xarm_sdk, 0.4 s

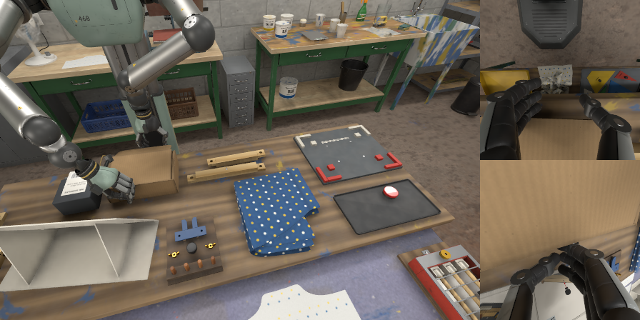R 623 -5 64, 3 42 -91, 8 90 42, 0, tips 0 -8 145, 23 2 146, 0 6 147, -23 2 146. L 347 76 52, 0 0 -100, 9 100 0, 60, tips 0 40 146, 23 -38 147, 0 -37 147, -23 -38 147. Base. Camera 1187 265 717, -69 16 -71, 24 97 -1
right.set_servo_cartesian([623.5, -5.1, 63.7, 155.2, -0.1, 175.1])
right.set_gripper_position(0)
right.move_thumb(0.0, -8.4, 144.7)
right.move_index(23.0, 2.1, 145.8)
right.move_middle(0.0, 6.0, 147.3)
right.move_ring(-23.0, 2.4, 145.6)
left.set_servo_cartesian([347.4, 76.0, 52.1, 179.9, -0.1, 175.0])
left.set_gripper_position(405)
left.move_thumb(0.0, 40.4, 145.7)
left.move_index(23.0, -37.7, 146.9)
left.move_middle(0.0, -37.4, 147.0)
left.move_ring(-23.0, -38.3, 146.9)
base.move(0.0, 0.0, 0.0)

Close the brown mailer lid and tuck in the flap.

right.set_servo_cartesian([622.8, -5.0, 63.4, 155.3, -0.1, 175.2])
right.move_thumb(0.0, -5.5, 143.7)
right.move_middle(0.0, 2.8, 146.1)
left.set_servo_cartesian([360.8, 74.3, 83.1, 180.0, 0.1, 175.3])
left.move_middle(0.0, -37.7, 147.0)
base.move(0.0, 0.2, 0.0)
